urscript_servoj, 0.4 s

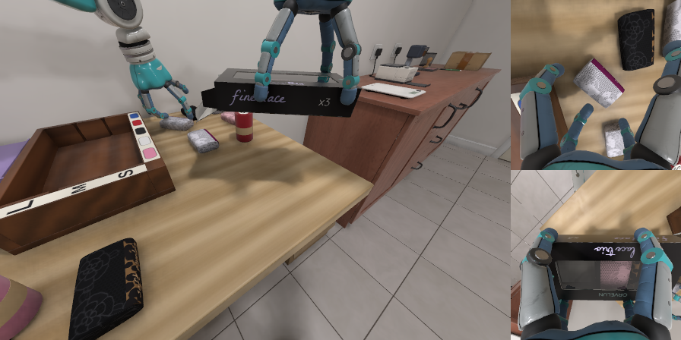R joints 103 36 -87 97 104 -77 35, 432 -47 160, 1 2 -100, 71 70 2, 126, tips 0 -72 122, 72 0 122, 0 72 122, -72 0 122. L joints 84 47 -91 69 -86 61 25, 613 256 50, 20 -5 -98, 95 -24 21, 97, tips 0 97 106, 63 0 123, 0 -14 118, -63 0 124. Torso joints 410. Base. Camera 163 3 214, 78 3 -62, 4 -100 0
servoj([1.7950, 0.6279, -1.5212, 1.6935, 1.8077, -1.3389, 0.6080]) # right
rq_move(0) # right
set_thumb([0.000, -0.072, 0.122]) # right
set_index([0.072, 0.000, 0.122]) # right
set_middle([0.000, 0.072, 0.122]) # right
set_ring([-0.072, 0.000, 0.122]) # right
servoj([1.4681, 0.8207, -1.5888, 1.2051, -1.5059, 1.0671, 0.4347]) # left
rq_move(58) # left
set_thumb([0.000, 0.097, 0.106]) # left
set_index([0.063, 0.000, 0.123]) # left
set_middle([0.000, -0.014, 0.118]) # left
set_ring([-0.063, 0.000, 0.124]) # left
set_torso([0.410])
set_base([0.000, 0.000, 0.0000])

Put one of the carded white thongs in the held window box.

rq_move(20) # right
set_thumb([-0.001, -0.057, 0.126]) # right
set_index([0.054, -0.004, 0.127]) # right
set_middle([-0.003, 0.052, 0.127]) # right
set_ring([-0.053, -0.004, 0.127]) # right
servoj([1.4197, 0.7866, -1.5992, 1.1692, -1.5300, 1.0196, 0.4310]) # left
rq_move(45) # left
set_thumb([0.000, 0.098, 0.105]) # left
set_middle([0.000, -0.021, 0.123]) # left
set_ring([-0.064, 0.000, 0.123]) # left
